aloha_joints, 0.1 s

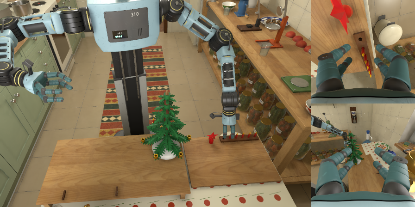R joints 103 106 -112 114 164 -55 -1, 420 -292 479, 42 89 -21, 91 -43 0, 50, tips 19 -33 131, 19 33 131, -19 33 131, -19 -33 131. L joints 44 54 -76 70 61 -58 -2, 474 419 79, 8 15 -99, -90 44 0, 56, tips 19 36 131, 19 -36 131, -19 -36 131, -19 36 131. Torso joints 851. Base. Camera 1089 -117 948, -72 18 -67, 26 97 -2
[0.776, 0.934, -1.335, 1.220, 1.058, -1.011, -0.040, 0.50, 0.019, 0.036, 0.131, 0.019, -0.036, 0.131, -0.019, -0.036, 0.131, -0.019, 0.036, 0.131, 1.791, 1.847, -1.953, 1.988, 2.856, -0.959, -0.016, 0.45, 0.019, -0.033, 0.131, 0.019, 0.033, 0.131, -0.019, 0.033, 0.131, -0.019, -0.033, 0.131, 0.851, 0.000, 0.000, 0.000]

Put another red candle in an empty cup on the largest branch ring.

[0.764, 0.905, -1.338, 1.171, 1.057, -0.985, -0.053, 0.38, 0.019, 0.024, 0.131, 0.019, -0.024, 0.131, -0.019, -0.024, 0.131, -0.019, 0.024, 0.131, 1.791, 1.847, -1.953, 1.988, 2.856, -0.959, -0.016, 0.45, 0.019, -0.033, 0.131, 0.019, 0.033, 0.131, -0.019, 0.032, 0.131, -0.019, -0.033, 0.131, 0.851, 0.000, 0.000, 0.000]
